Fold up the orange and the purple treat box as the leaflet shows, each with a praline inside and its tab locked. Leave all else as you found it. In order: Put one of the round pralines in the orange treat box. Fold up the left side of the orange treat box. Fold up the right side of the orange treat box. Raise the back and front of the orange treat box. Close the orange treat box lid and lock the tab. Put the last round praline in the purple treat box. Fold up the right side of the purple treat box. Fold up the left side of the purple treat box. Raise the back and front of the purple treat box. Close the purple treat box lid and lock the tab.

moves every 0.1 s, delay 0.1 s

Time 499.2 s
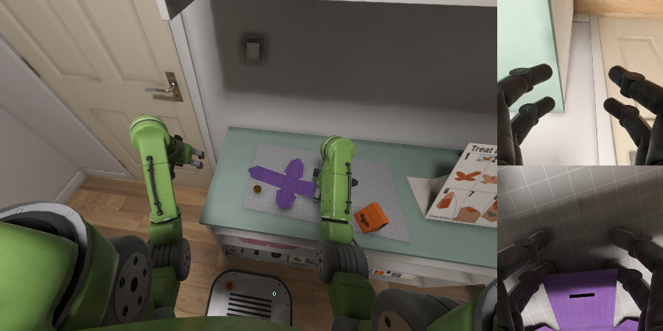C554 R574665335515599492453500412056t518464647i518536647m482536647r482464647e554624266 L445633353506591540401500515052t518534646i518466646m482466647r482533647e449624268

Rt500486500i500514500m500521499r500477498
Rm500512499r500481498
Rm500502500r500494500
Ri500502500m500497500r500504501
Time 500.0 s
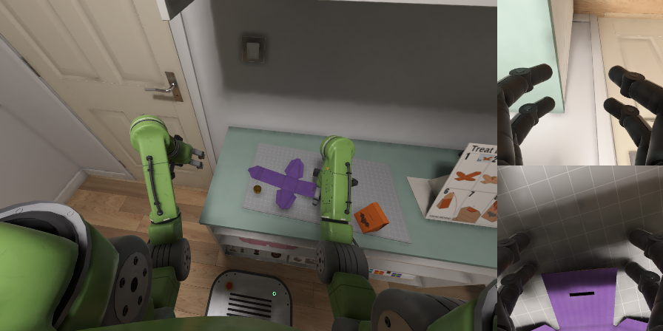C554 R574663335516599493453502412092t518446647i518554647m482555646r482445646e554623266 L445633353506591540401500515052t518534646i518466646m482466647r482533647e449624268

R488449503512497497500
R487449504512497498500
R488450505512497498500
R491461504509498498500
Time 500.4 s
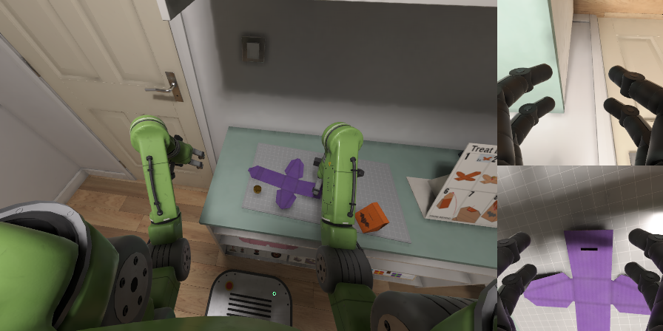C554 R569642338520597512458520411092t518446647i518554647m482555646r482445646e552618262 L445633353506591540401500515052t518534646i518466646m482466647r482533647e449624268

R496482501
R499496500
hold
hold
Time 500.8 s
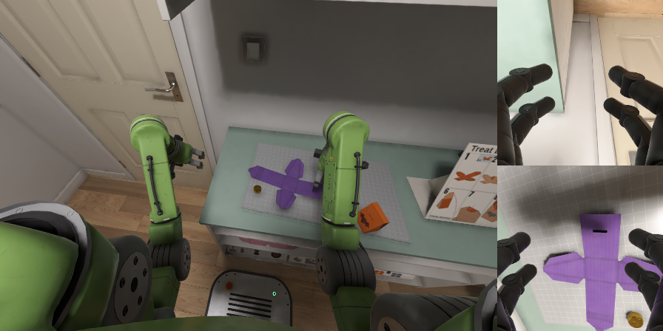C554 R567632339521596520460527413092t518446647i518554647m482555646r482445646e551614262 L445633353506591540401500515052t518534646i518466646m482466647r482533647e449624268

R500523500490499502500
R500545501480499504500
R501544501481500504500
R501531500486500502500
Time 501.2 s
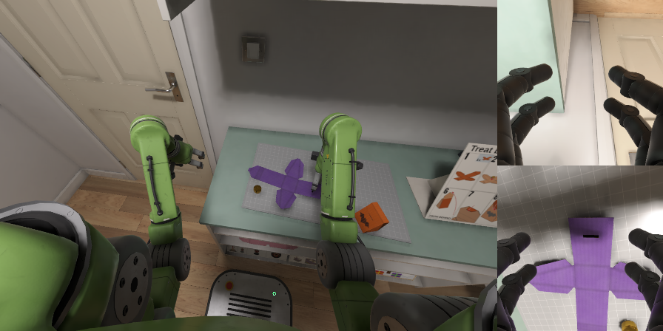C554 R567641339518598506460513409092t518446647i518554647m482555646r482445646e551613266 L445633353506591540401500515052t518534646i518466646m482466647r482533647e449624269

R500515499493500501500
hold
hold
hold
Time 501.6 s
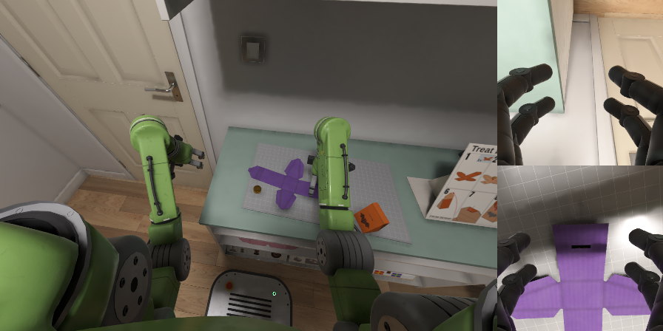C554 R566650339516598493460500409092t518446647i518554647m482555646r482445646e552612270 L445633353506591540401500515052t518534646i518466646m482466647r482533647e449624268

R500517499
R500532500e500519496
R500531499e500514494
R499522499
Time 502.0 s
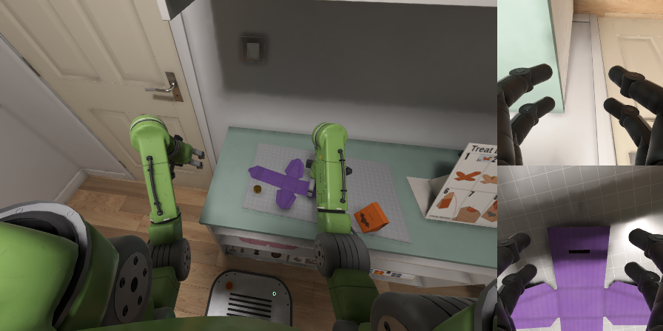C554 R567657339516598493460500408092t518446647i518554647m482555646r482445646e552616269 L445633353506591540401500515052t518534646i518466646m482466647r482533647e449624268

R499515498
R500510498
R500505499
hold
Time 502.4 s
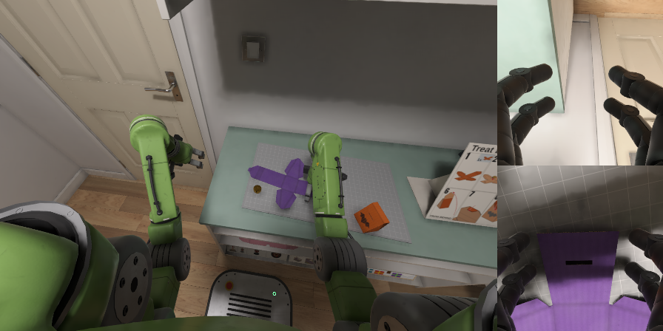C554 R566664339516598493460500408092t518446647i518554647m482555646r482445646e551620268 L445633353506591540401500515052t518534646i518466646m482466647r482533647e449624268

hold
hold
Rt500501500i500498500m500496500r500503500
Rt500507500i500492500m500491500r500509500
Rt500510500i500489500m500487500r500513500
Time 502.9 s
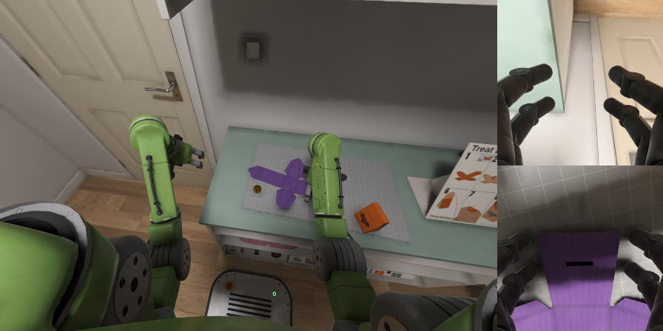C554 R566664339516598493460500408091t518446647i518553647m482553646r482447646e551620268 L445633353506591540401500515052t518534646i518466646m482466647r482533647e449624268

R500500499t500510500i500489500m500487500r500513500
Rt500507500i500489500m500489500r500512500
Rt500505500i500495500m500495500r500505500
Rt500505500i500495500m500495500r500505500
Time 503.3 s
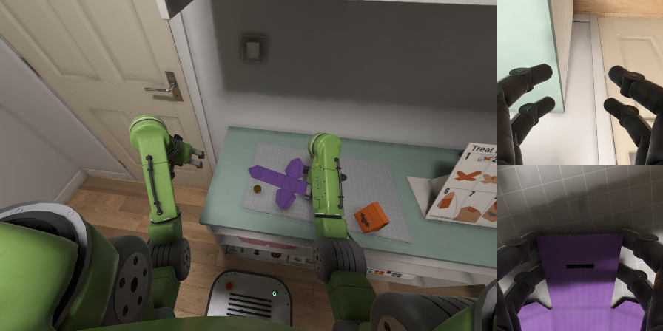C554 R566665339516598493460500408066t518458647i518540647m482539646r482461646e551620268 L445633353506591540401500515052t518534646i518466646m482466647r482533647e449624268

Ri500496500m500497500
Rt500505500
Rt500503500i500496499m500496500r500504500
Rt500507499i500490498m500489499r500511499
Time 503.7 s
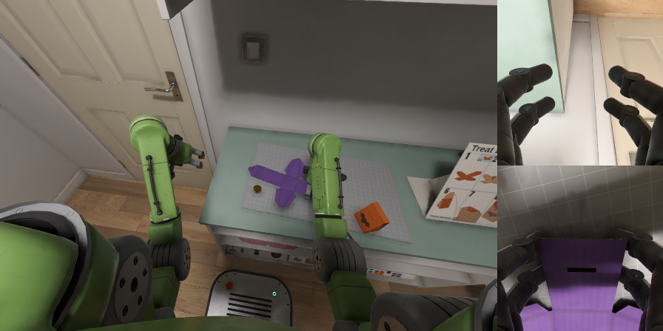C554 R566665339516598493460500408057t518463647i518536647m482536646r482464646e551620268 L445633353506591540401500515052t518534646i518466646m482466647r482533647e449624268

Rt500510498i500485497m500485497r500515497
Rt501500500i500503500m500502500r500498500
Rt500497501i500507501m500507501r500493501
Rt500496501i500509502m500510502r500489502
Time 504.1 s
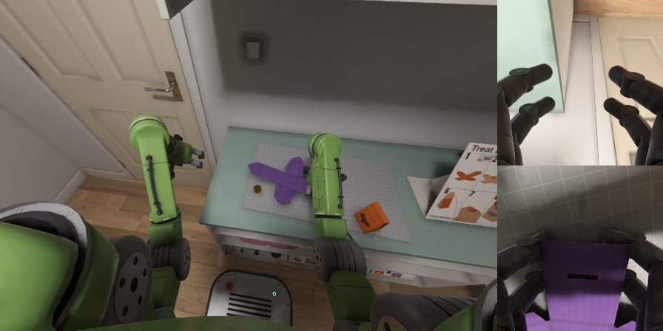C554 R566665339516598493460500408048t519466646i518531646m482530645r482470646e551620268 L445633353506591540401500515052t518534646i518466646m482466647r482533647e449624268

Ri500504501m500505501r500495501
Rt500499500i500501500r500497500
Rt500501500i500499500
Rt500501500
Rr500501500
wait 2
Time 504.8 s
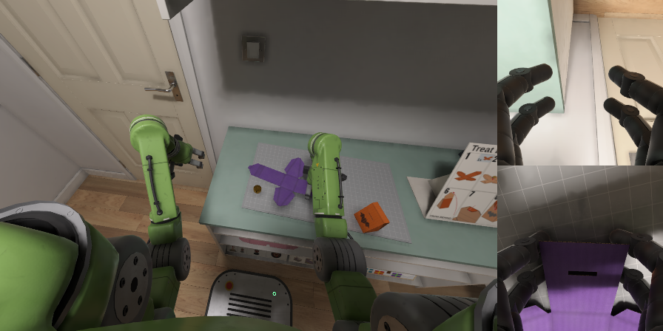C554 R566664339516598493460500408055t518464647i518536647m482536647r482463647e551620268 L445633353506591540401500515052t518534646i518466646m482466647r482533647e449624268

R500495500
R500490500m500501500r500501500
R501489500m500499500
R503493498
R507497496
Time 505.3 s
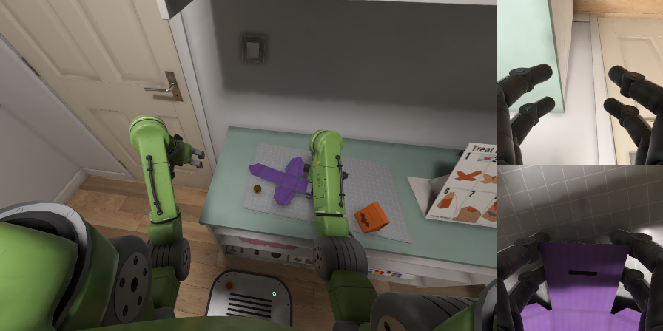C554 R566661339516598493460500408055t518464647i518536647m482537647r482464647e551618268 L445633353506591540401500515052t518534646i518466646m482466647r482533647e449624268

R510498494
R512499493500501500500
R514500492
R513502493
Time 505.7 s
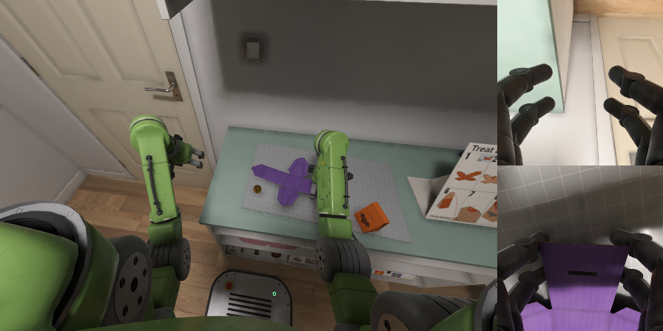C554 R570661337516598493459500409055t518464647i518536647m482536647r482464647e553618267 L445633353506591540401500515052t518534646i518466646m482466647r482533647e449624268

R509504495
R505508497
R502510498
R501506499
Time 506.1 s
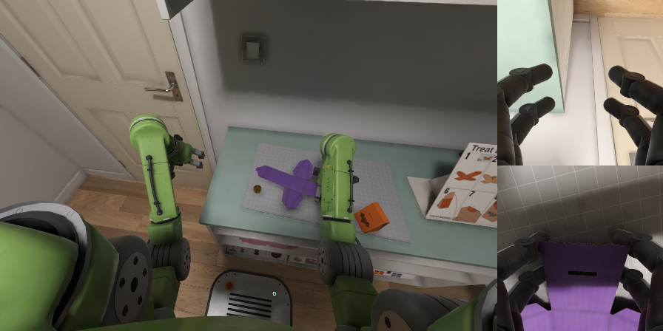C554 R574663335516598493459500409055t518464647i518536647m482536647r482464647e554620265 L445633353506591540401500515052t518534646i518466646m482466647r482533647e449624268

hold
R500500499
hold
Rt500497500i500503500m500502500r500497500
Rt500492500i500508500m500509500r500491500
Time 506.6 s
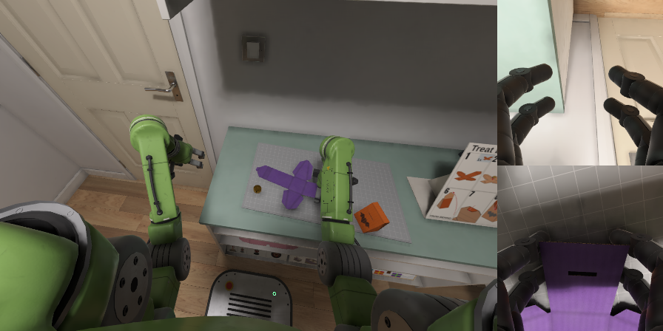C554 R574664335516598493459500409055t518464647i518536647m482536647r482464647e554621265 L445633353506591540401500515052t518534646i518466646m482466647r482533647e449624268

Rt500487500i500513500m500517500r500483500
Rt500485500i500516500m500523499r500477499
Rt500489500m500521498r500479498
Rm500515498r500491499
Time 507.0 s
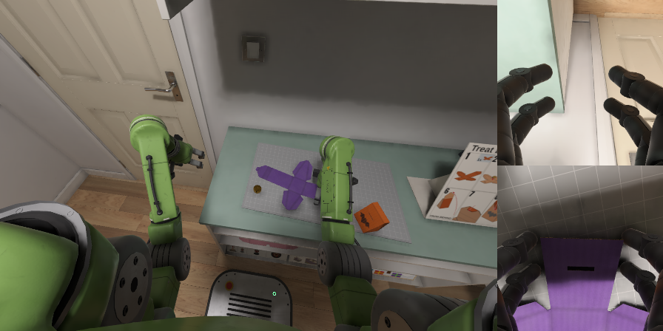C554 R574665335516598493459500409084t518450647i518550647m482554647r482446647e554621265 L445633353506591540401500515052t518534646i518466646m482466647r482533647e449624268

Rm500501499r500502500
Rm500494501r500506501
R500496499501501500500m500492502
R498478498506502499500m500495501
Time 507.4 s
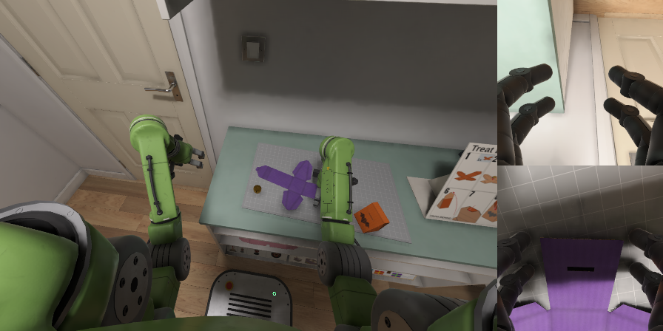C554 R574665335516598493459500409091t518446647i518554647m482558646r482444646e554621265 L445633353506591540401500515052t518534646i518466646m482466647r482533647e449624268

R496459498512503498500r500502500
R495450497514503497500
R495448497514503497500e496485485 Le500501501
R495449497514504498500
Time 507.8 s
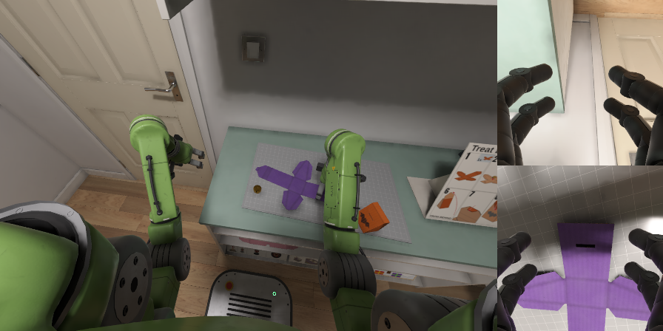C554 R573647335519598509456517412091t518446647i518554647m482554647r482446646e552619260 L445633353506591540401500515052t518534646i518466646m482466647r482533647e449624268

R495453498513504498500
R497472499507502498500
R499490499502501499500
hold
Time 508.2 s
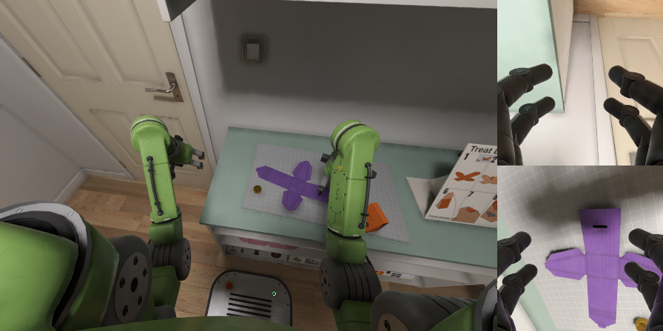C554 R571632335523595523453532418091t518446647i518554647m482554647r482446646e551615256 L445633353506591540401500515052t518534646i518466646m482466647r482533647e449625269

hold
hold
hold
R500497499 L500497499
R500490499e501493502 L500490499e500490500
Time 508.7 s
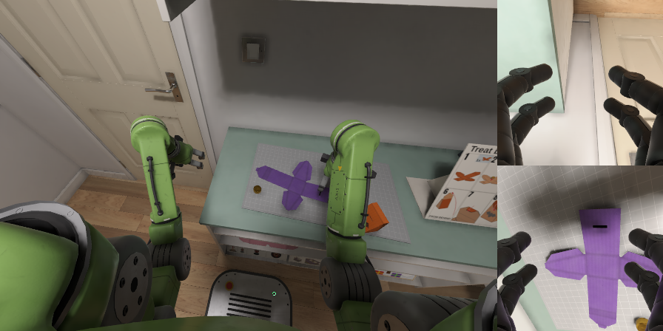C554 R571632335523595523452531418091t518446647i518554647m482554647r482446646e551614256 L445633353506591540401500515052t518534646i518466646m482466647r482533647e449625269

R501483499e500485502 L500483499e500482499
R500480499e500480501 L500480499e500480500
R500483499e500483500 L500482499e500483500
R500489499e500491501 L500489499
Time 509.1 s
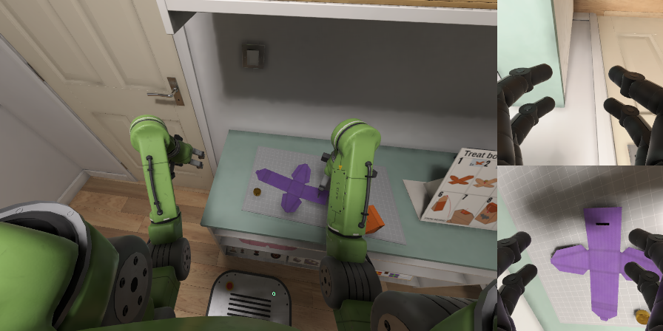C554 R571632335523595523452531418091t518446647i518554647m482554647r482446646e551615256 L445633353506591540401500515052t518534646i518466646m482466647r482533647e449625269

Re500498501
hold
hold
hold
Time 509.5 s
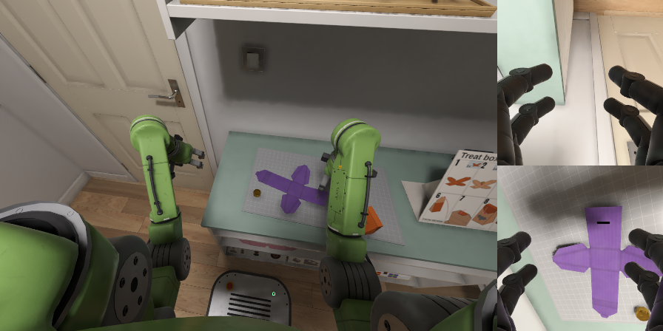C554 R572632335523595523452531418091t518446647i518554647m482554647r482446646e551614256 L445633353506591540401500515052t518534646i518466646m482466647r482533647e449624268

hold
B500495500
B500483499
B500468498
B500457497
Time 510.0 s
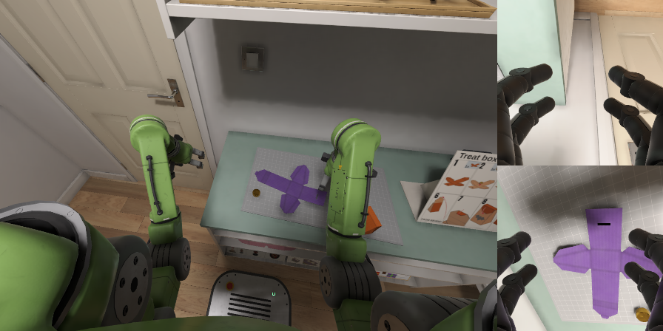C554 R572631335524594523453532418091t518446647i518554647m482554647r482446646e554614256 L446633353507591540401501515052t518534646i518466646m482466647r482533647e452624268

B500452496
B500455496
B500466497
B500482499
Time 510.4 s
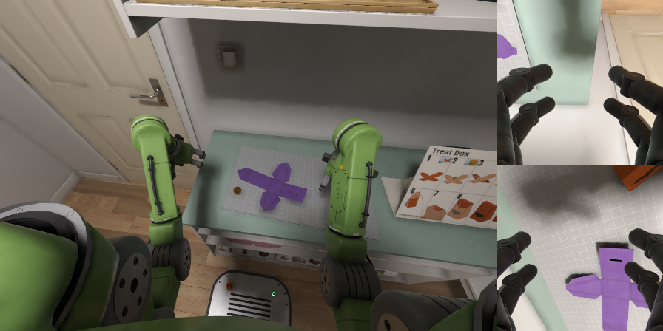C554 R571632335522595523452531418091t518446647i518554647m482554647r482446646e549614256 L445632353506591540401500515052t518534646i518466646m482466647r482533647e447624269

hold
hold
hold
hold
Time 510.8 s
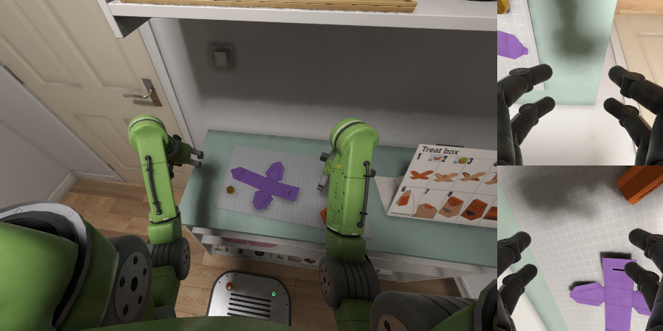C554 R571631335523595523453531418091t518446647i518554647m482554647r482446646e551614256 L444633353506591540401501514052t518534646i518466646m482466647r482533647e449624269

R506501498
hold
hold
hold
